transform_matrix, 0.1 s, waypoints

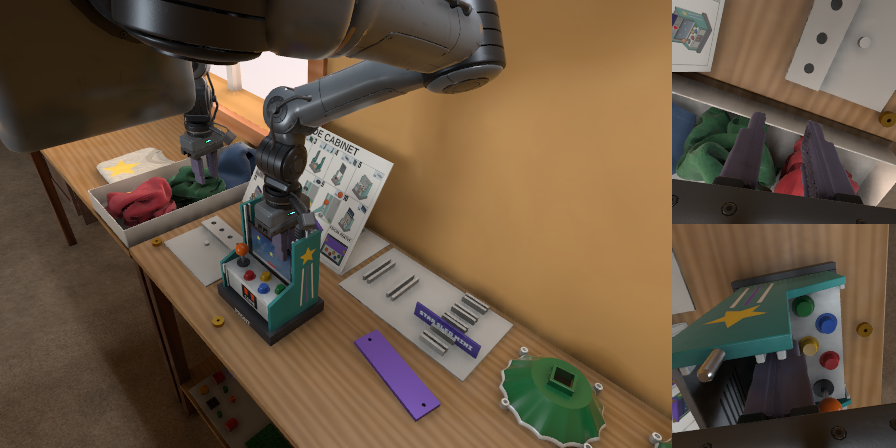R 271 -30 174, 0 -1 -100, -100 0 0, 4. L 334 372 141, 0 0 -100, -99 -17 0, 33. Base. Camera -122 -534 728, 58 55 -60, 71 -70 6
right matrix: 0.001 -1.000 -0.005 0.271 -1.000 -0.001 -0.005 -0.030 0.005 0.005 -1.000 0.174; gripper: 0.004
left matrix: 0.168 -0.986 0.003 0.334 -0.986 -0.168 0.004 0.372 -0.003 -0.003 -1.000 0.141; gripper: 0.033
base: 0.000 0.000 0.000

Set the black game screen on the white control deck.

right matrix: 0.000 -1.000 0.001 0.271 -1.000 0.000 0.004 -0.030 -0.004 -0.001 -1.000 0.174; gripper: 0.013
left matrix: 0.168 -0.986 0.003 0.333 -0.986 -0.168 0.004 0.372 -0.003 -0.003 -1.000 0.141
